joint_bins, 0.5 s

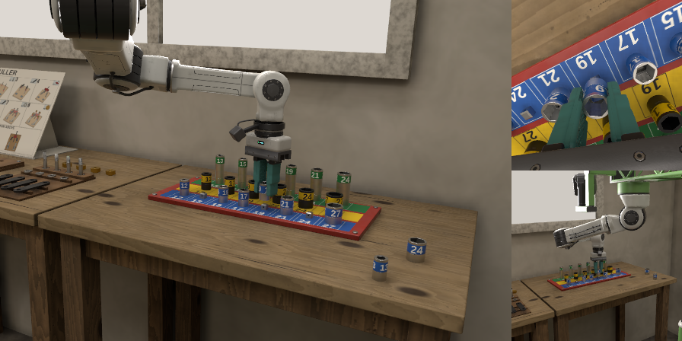R joints -41 74 97 100 -73 -86 -44, 758 -92 50, -1 0 -100, 27 96 0, 26. Torso joints 479. Base. Camera -248 -522 356, 88 40 -24, 42 -91 4

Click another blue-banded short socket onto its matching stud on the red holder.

128 127 128 127 129 129 127 0 128 128 128 128
